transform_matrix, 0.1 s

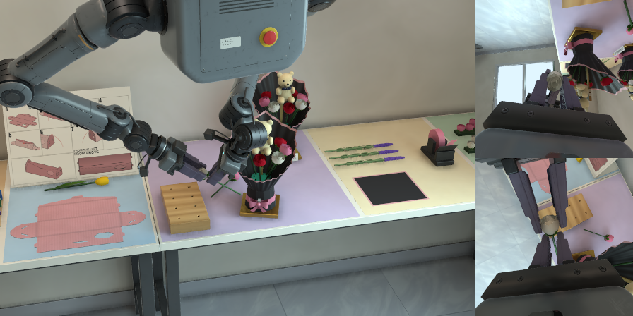R 108 4 205, 49 32 -81, 82 -48 30, 16. L 121 38 224, -23 -77 -59, 89 -42 19, 28. Base. Camera -1434 636 1227, 79 -36 -50, -41 -91 1
right matrix: 0.295 0.823 0.487 0.108 0.815 -0.482 0.321 0.004 0.499 0.302 -0.812 0.205; gripper: 0.016
left matrix: 0.394 0.889 -0.233 0.121 0.483 -0.416 -0.770 0.038 -0.782 0.191 -0.594 0.224; gripper: 0.028
base: 0.000 0.000 0.000

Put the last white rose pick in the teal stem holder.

right matrix: 0.294 0.822 0.487 0.109 0.815 -0.482 0.322 0.004 0.499 0.302 -0.812 0.205; gripper: 0.018
left gripper: 0.025
